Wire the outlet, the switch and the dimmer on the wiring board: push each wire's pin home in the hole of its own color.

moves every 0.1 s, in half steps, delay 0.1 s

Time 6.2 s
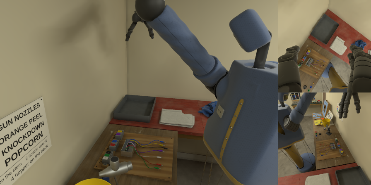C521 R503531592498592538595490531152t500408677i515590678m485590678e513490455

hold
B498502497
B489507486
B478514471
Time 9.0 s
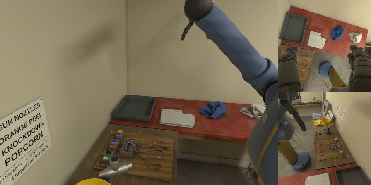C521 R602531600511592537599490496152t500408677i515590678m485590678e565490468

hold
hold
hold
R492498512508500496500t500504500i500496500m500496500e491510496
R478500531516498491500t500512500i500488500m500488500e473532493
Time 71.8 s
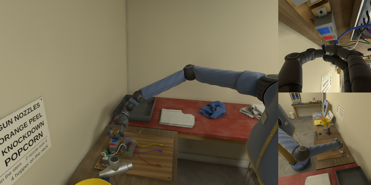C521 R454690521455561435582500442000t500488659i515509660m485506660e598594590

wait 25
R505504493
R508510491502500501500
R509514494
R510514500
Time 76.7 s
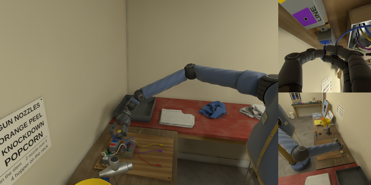C521 R458695529457567439582500442000t500488659i515512662m485503657e600592591

hold
R503512499
R503516499
R504520498
R502522494
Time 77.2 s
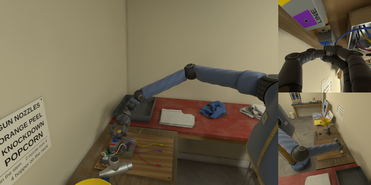C521 R458696530457567439582500442000t500489658i515507659m485504657e600593590

R503516495
R505518496t500504498
R505522496
R505526496
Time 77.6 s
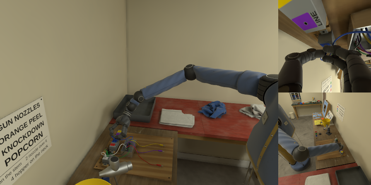C521 R458697529456566439582501442000t500489658i515504658m485504656e599594590

hold
R505518496
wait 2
R505504496t500503498i500501500m500501502
R505490496t500497500i500507501m500507504
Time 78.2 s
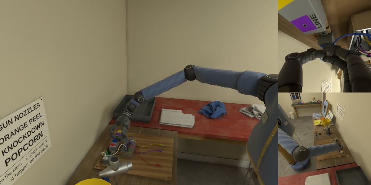C521 R458698529456566439582501442000t500489658i515504658m485504656e599595590

R505486496t500491501i500514502m500514504
R506480499t500489501i500515502m500515503
R507462505501504498500i500510501e507482505
R511446512502508497500e512470511
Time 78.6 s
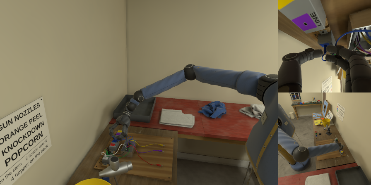C521 R458696530457567439582500442011t500482658i515516660m485516660e600593591

R522444508504516491500t500499500e521468515
R534452497503524485500e529472518
R544460479504528481500
R550470469505530479500
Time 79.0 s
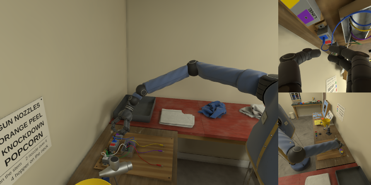C521 R462686531454571446574496433020t500478659i515520660m485520660e606586594

R553474459506530480500
R555480455506530477500
R555480453506530477500e495476497
R556484451506530477500e491472496
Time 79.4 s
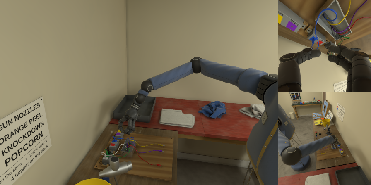C521 R474681524455580460555489417020t500478659i515520660m485520660e611581597

R558490448505528479500
R556492447506528477500
R556496447504530476500
R555500445504530476500
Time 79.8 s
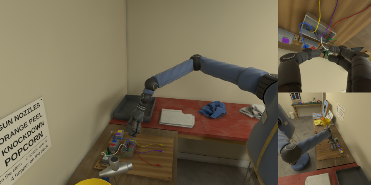C521 R485679516459586471535486408020t500478659i515520660m485520660e609576596

R554506443506530477500e452482474
R554510443506530477500e443480466
R554516443506530477500
R553522444506530477500
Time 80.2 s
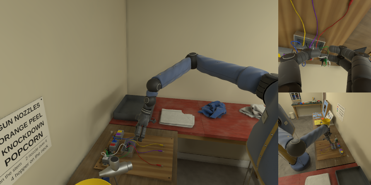C521 R498681504469594484507485401020t500478659i515520660m485520660e599572590

R551526443506530477500
R552534446506530477500
R554540447506530477500e439510455
R555544448506530477500e440516454
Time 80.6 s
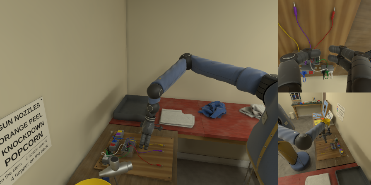C521 R509686494480598492485489402020t500478659i515520660m485520660e586573581

R555546455505528479500e451524462
R553546469502524482500e468528473
R546538483502518487500e483526486
R536528493504512491500e490520493
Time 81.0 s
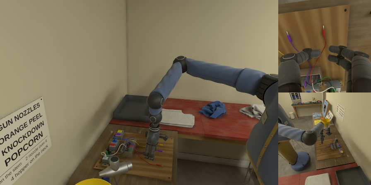C521 R522698484496600499461497408020t500478659i515520660m485520660e576577573

R519514496502506494500e497516498
hold
R502496497500500500500
hold
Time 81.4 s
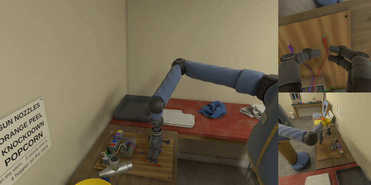C521 R527702483501600500456500410020t500478659i515520660m485520660e574579572

hold
hold
R503508495500496500500
R507520493500494500500
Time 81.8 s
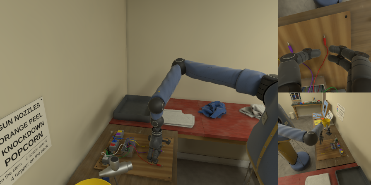C521 R527702483500600500456500410020t500478659i515520660m485520660e574579572

R513532492500492500500
R513538492499492502500
R509532494
R505524496
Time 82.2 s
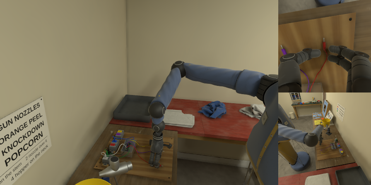C521 R529710482500600500461500408020t500478659i515520660m485520660e574584571

R502516497
R502512497
R501506498
hold
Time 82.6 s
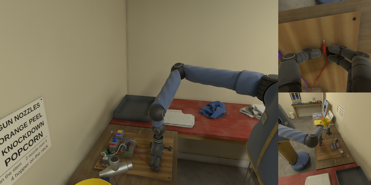C521 R529714482500600500461500408020t500478658i515520660m485520660e573587571

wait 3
Rt500505500i500495500m500496500
R502498497
Rt500505500i500495500m500495500
Rt500503500i500495500m500496500
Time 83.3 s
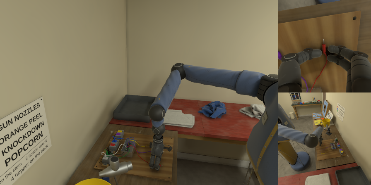C521 R529714482500600499461499408013t500482658i515517660m485518660e573587571

Rt500503500i500495500m500496500
Rt500503500i500495500m500496500
Rt500503500i500495500m500495500
R501498498t500498500i500501500m500495500
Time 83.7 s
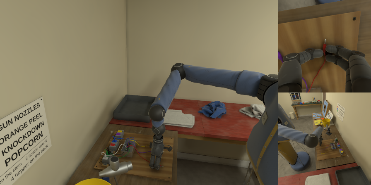C521 R529714482500600499461500408005t500485658i515512660m485513660e573587571

Rt500498500i500501500m500495500
Rm500495500
Rm500495500
Rm500495500
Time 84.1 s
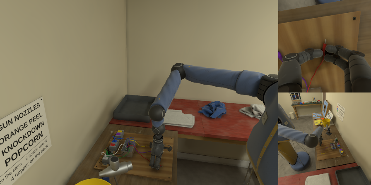C521 R529714482500600499461500408004t500483659i515512660m485509660e573587571

Rt500502500i500499500m500499500
Rt500504499i500498499m500499499
R503498499t500505498i500497498m500499498
R501492498e500490500
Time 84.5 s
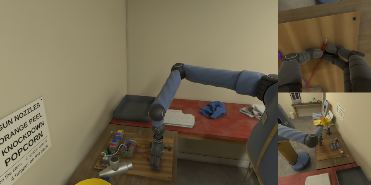C521 R529713482500600500461500408003t500484659i515512660m485506660e573587571

R501480498501498503500i500497499m500498499e503486502
R498460499499492504500e513478514
R491444503497488508500t500502499e522468520
R479436505496482512500e529470525
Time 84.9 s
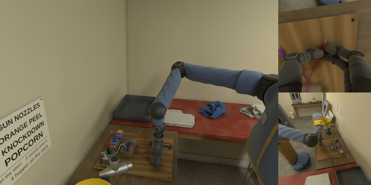C521 R529710482498600499463499407001t500485658i515511660m485507660e574584572

R467436509496478517500e536474529
R456444511495474521500e541480533
R449450511494472523500t500503499e544482535
R448458513494472523500i500497499m500497499
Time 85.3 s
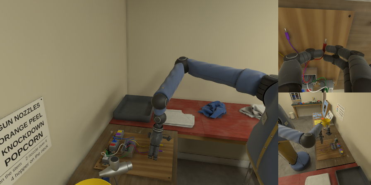C521 R521696484487599495480492402001t500485658i515511660m485506660e581577578

R448462513492472522500t500504498m500497498
R447466514492472522500i500496498m500496498
R444468515494472523500t500505498i500495498
R444470517494472523500e546510532
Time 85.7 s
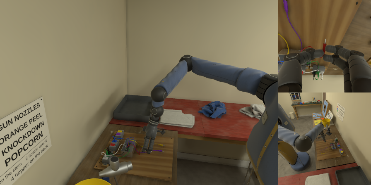C521 R509688487473595486503486401000t500486658i515511660m485506660e590576585

R443472516493472524500e546508529
R441476518493472524500t500505497m500496498
R442480521494472523500
R437480525492472522500
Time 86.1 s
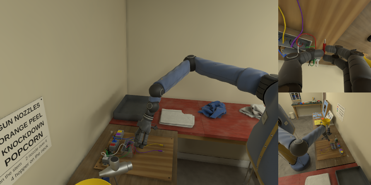C521 R496683491462589475527484405000t500486659i515510660m485505660e599577590

R437486525491472523500
R436490529493472524500
R435494531493472524500e514518507
R430498534493472524500
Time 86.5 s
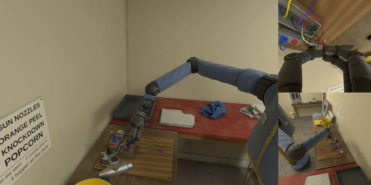C521 R482680497456581462549486414000t500486659i515510660m485504659e604582593

R431504537494472523500
R429512539492472522500
R428518540492472522500
R436528536492474522500
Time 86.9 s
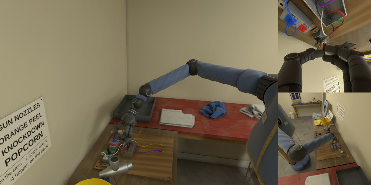C521 R466680505453571448568492427000t500486659i515510660m485504659e603586593

R445534530495478518500e463532477
R463538518497484515500
R478530507498492511500
R494520501499498504500
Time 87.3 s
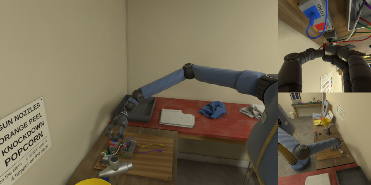C521 R453687512455563437581499441000t500486659i515510660m485504659e596592588

hold
hold
hold
hold
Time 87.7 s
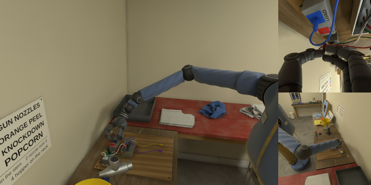C521 R452690512454562436581500442000t500486659i515510660m485504659e595594588

hold
hold
R498504496
R495510497500498500500
R498512499
